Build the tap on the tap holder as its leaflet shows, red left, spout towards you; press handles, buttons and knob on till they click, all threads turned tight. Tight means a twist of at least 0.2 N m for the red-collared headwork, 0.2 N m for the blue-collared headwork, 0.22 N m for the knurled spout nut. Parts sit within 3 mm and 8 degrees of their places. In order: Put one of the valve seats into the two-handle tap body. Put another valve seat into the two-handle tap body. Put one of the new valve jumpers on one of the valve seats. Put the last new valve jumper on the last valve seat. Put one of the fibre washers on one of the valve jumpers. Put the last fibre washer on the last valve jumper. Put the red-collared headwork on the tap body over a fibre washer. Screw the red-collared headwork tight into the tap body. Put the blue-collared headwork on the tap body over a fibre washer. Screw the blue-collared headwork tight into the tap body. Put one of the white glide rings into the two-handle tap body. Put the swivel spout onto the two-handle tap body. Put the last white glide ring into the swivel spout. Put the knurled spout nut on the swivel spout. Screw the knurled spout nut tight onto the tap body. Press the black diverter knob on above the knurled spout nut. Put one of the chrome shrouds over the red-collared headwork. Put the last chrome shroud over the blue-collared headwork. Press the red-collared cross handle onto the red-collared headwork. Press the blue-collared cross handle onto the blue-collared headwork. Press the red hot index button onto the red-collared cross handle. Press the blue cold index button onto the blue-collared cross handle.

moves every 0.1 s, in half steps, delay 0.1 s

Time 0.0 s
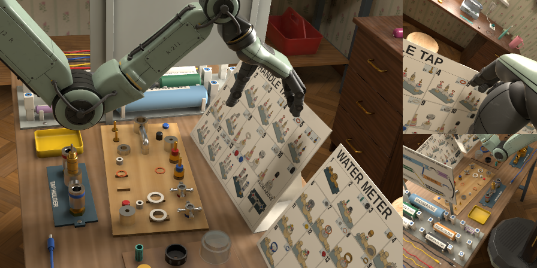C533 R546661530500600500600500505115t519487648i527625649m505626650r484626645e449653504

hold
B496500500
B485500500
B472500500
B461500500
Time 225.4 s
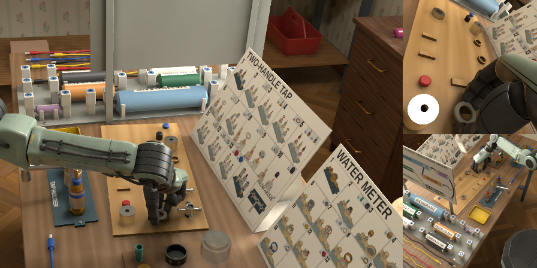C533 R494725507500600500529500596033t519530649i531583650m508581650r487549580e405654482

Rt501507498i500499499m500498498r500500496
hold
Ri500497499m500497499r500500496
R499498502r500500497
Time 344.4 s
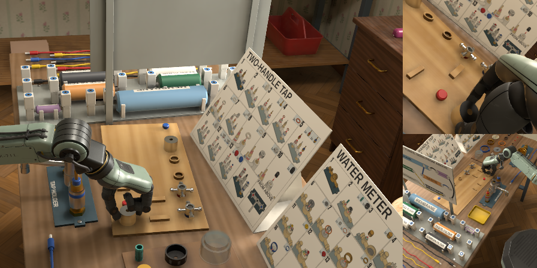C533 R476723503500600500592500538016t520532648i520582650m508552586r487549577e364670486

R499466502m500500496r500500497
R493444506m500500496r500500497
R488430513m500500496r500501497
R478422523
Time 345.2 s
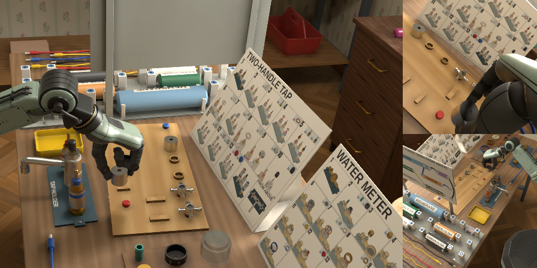C533 R467696512501600500592499538016t520532649i520582650m508552578r487550570e361671488

R440448562501500503500
R436458567501502503500m500502499r500501499
R433466570
R432478571
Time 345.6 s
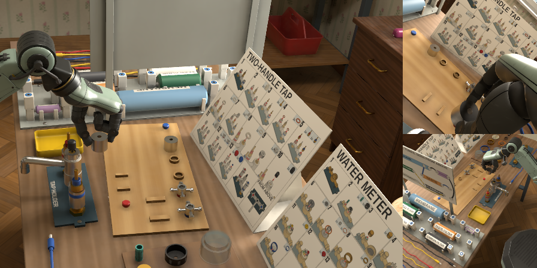C533 R453685526501600500593499537017t520532649i520582650m508554576r486551568e355671488

R432492571
R437514565
R447536556
R467552534
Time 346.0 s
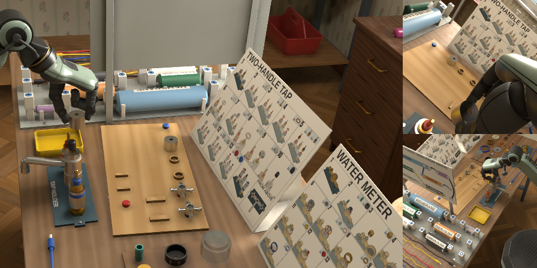C533 R440684539501600500593500537017t520532649i520582650m508554576r486552568e350671487

R486556514
R497546503
R500532500
R501516498
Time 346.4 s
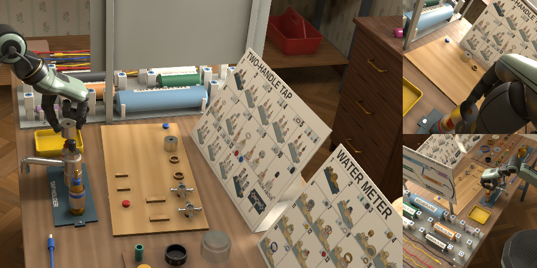C533 R436696544500600500593500537017t520532649i520582650m508554576r486552568e344671483

hold
hold
hold
R500500500
R499502502
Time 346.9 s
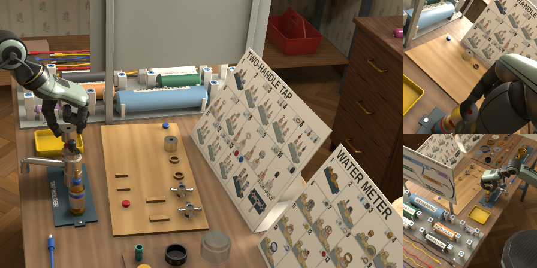C533 R436697544500600500593500537017t520532649i520582650m508554576r486552568e344671482

R497506501
R498508499
R500510500500502500500
R500510500
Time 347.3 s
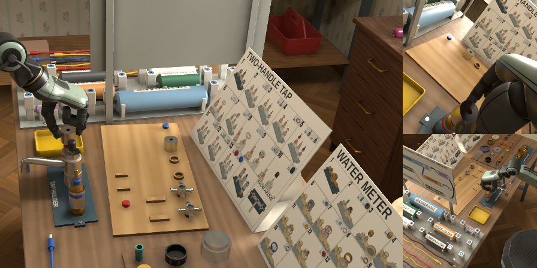C533 R436699544500600500593500537017t520532649i520582650m508554576r486552568e343671482

R500510500
R500510500
R500510500
R500510500
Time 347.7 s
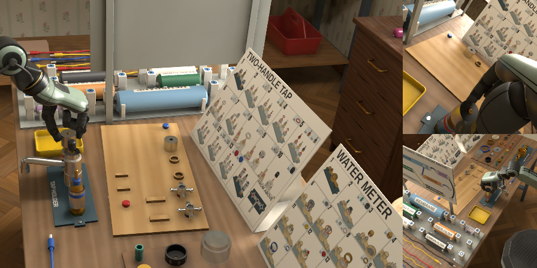C533 R436701544500600500593500537017t520532649i520582650m508554576r486552568e343671481

R500510500
R500510500
R500512500
R500512500
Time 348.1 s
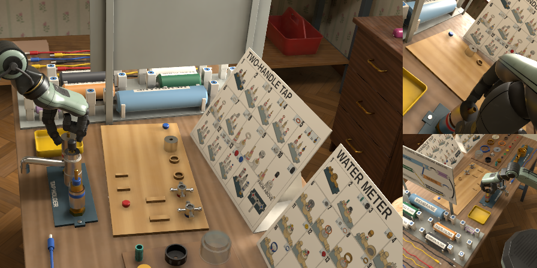C533 R436704544500600500593500537017t520532649i520582650m508554576r486552568e342671481

R500510500
R500506500
R500504500
hold
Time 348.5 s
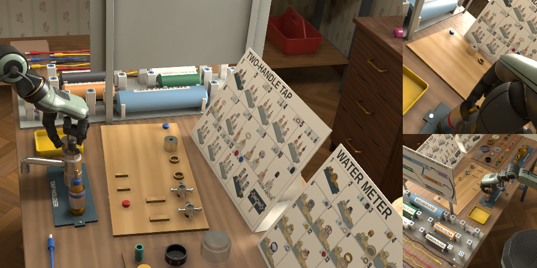C533 R436706544500600500593500537017t520532649i520582650m508554576r486552568e341671481

hold
Rt500507499i501493499
Rt500499500i500499500
Ri500501500
hold
Rt500499500i500501500
Ri500501500
Rt500495500i499505500m500500501r500500501
Rt500493500i500506500m500499506r500498505
Rt500494500i500504500m500499507r500499506
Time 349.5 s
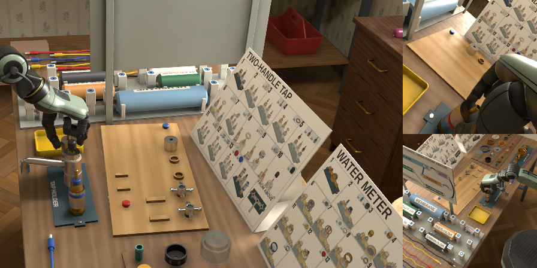C533 R436706544500600500593500537024t519528649i519586650m508554576r486552568e341671481

Rt500497500i500501500m500500507r500499506
Rm499500507r500499506
Rm499499506r500499505
R500492500t500499500i500501500m500500503r500499504
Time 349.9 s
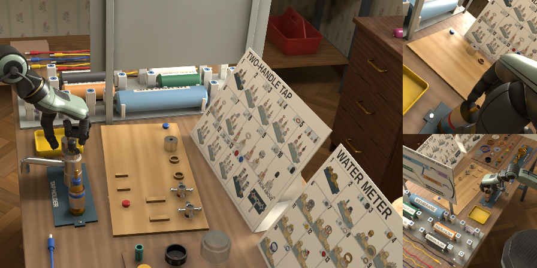C533 R436706544500600500593500537029t519523649i519589650m508554584r487550575e341671481

R500476500m500500502
R502454501m500500502
R506438502r500500501
R529442514
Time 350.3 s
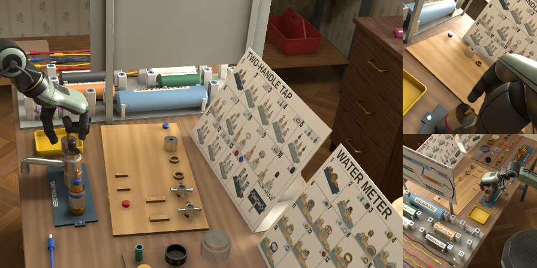C533 R436699544500600500593500537030t519523649i520590650m508553589r487549579e344671483

R561466531
R583490545
R591504548500498500500
R589512547
